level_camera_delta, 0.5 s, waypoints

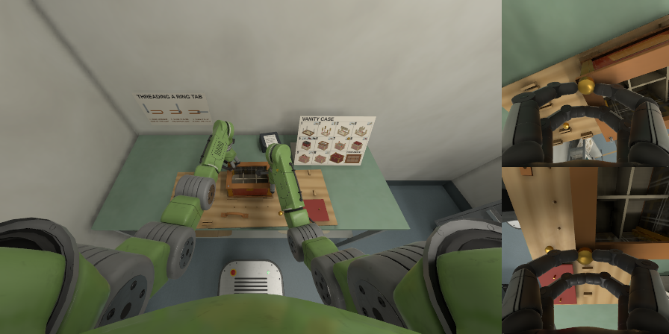R 120 745 391, 7 100 1, -3 0 100, 17, tips 19 -16 130, 18 16 130, -18 5 129, -18 -5 129. L -123 746 502, -3 100 -6, 92 1 -38, 19, tips 18 17 131, 18 -18 132, -18 -5 129, -18 5 129. Base. Head 0 56. Camera 877, 0 83 56, 100 0 0

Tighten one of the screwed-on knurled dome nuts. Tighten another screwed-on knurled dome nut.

R501500495500529500485t499516489i500474483m500478483r500521483 L495501504500528499485t500482489i500528481m500521483r500479483 B500500500 E501500
